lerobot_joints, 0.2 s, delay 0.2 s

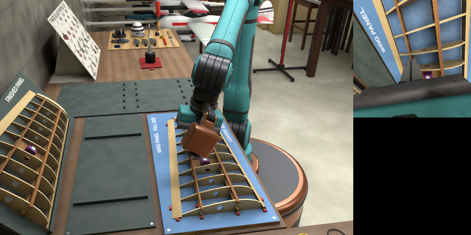R joints -61 -7 115 -12 67 -19, 360 447 27, 21 0 -98, -97 11 -21, 3. Camera 536 1162 538, -16 -86 -49, -98 19 0
{"j1.pos": -60.6, "j2.pos": -6.7, "j3.pos": 114.7, "j4.pos": -11.7, "j5.pos": 66.5, "j6.pos": -18.8, "grip.pos": 3}

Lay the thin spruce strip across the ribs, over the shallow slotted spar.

{"j1.pos": -56.1, "j2.pos": -4.9, "j3.pos": 112.6, "j4.pos": -0.2, "j5.pos": 70.8, "j6.pos": -27.4, "grip.pos": 0}
